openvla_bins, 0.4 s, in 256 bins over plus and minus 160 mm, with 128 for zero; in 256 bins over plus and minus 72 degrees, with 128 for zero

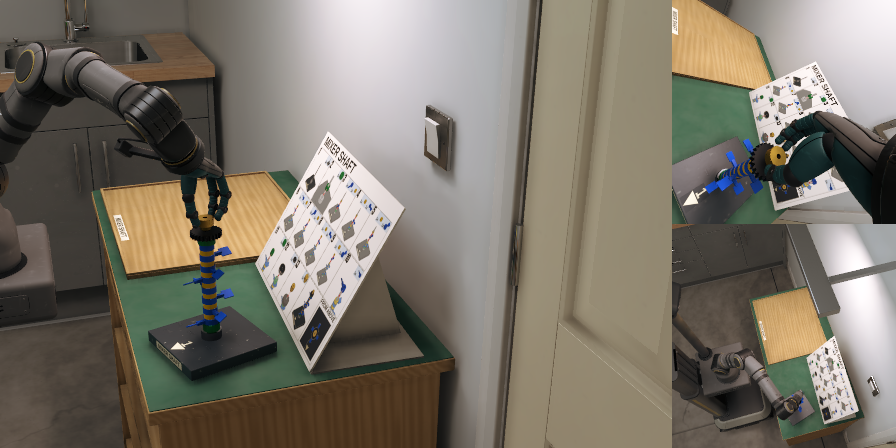R -204 -12 1415, 0 93 37, 57 -30 76, 30, tips 13 18 104, 20 61 106, 6 61 105. Base. Camera 760, 0 -93 -38

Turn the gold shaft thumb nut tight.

128 128 128 128 121 125 96 128 128 128 128 128 128 128 128 128 128 128 128
